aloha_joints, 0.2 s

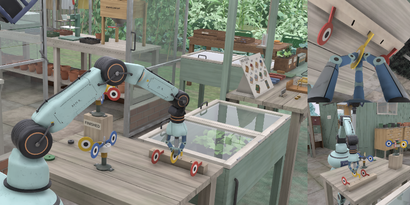R joints 20 41 72 5 57 62, 575 -202 92, 5 1 -100, 12 -99 0, 0, tips 0 -9 146, 5 4 146, -6 4 145. Torso joints 273. Base. Camera -871 -1206 852, 75 59 -29, 63 -78 5
[0.341, 0.720, 1.252, 0.083, 0.997, 1.075, 0.00, 0.000, -0.009, 0.146, 0.005, 0.004, 0.146, -0.006, 0.004, 0.145, 0.273, 0.000, 0.000, 0.000]

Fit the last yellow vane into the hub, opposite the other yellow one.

[0.318, 0.632, 1.337, 0.087, 1.007, 0.807, 0.21, 0.000, 0.015, 0.130, -0.023, -0.014, 0.120, 0.022, -0.013, 0.120, 0.273, 0.000, 0.000, 0.000]
